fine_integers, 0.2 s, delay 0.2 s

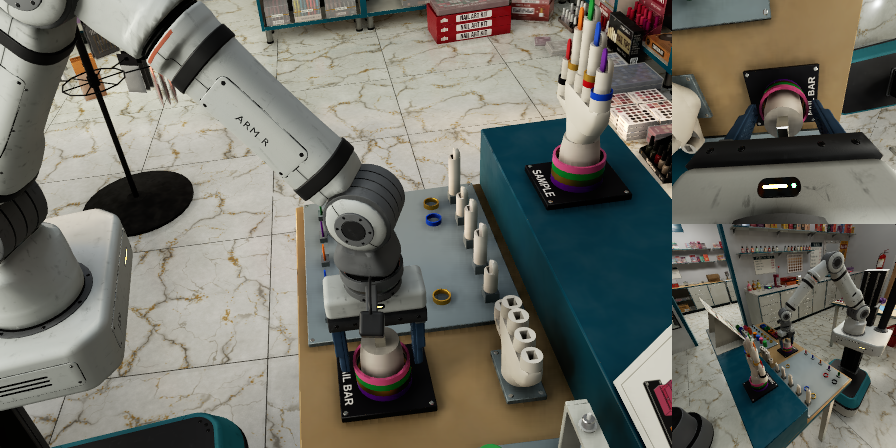R 520 -265 47, 0 0 -100, -99 15 0, 78. Camera 430 -781 649, 9 79 -60, 97 -20 -12
51980,-26496,4677,20533,-23772,15,7769

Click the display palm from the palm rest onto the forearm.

52000,-26492,5482,20551,-23780,59,7808
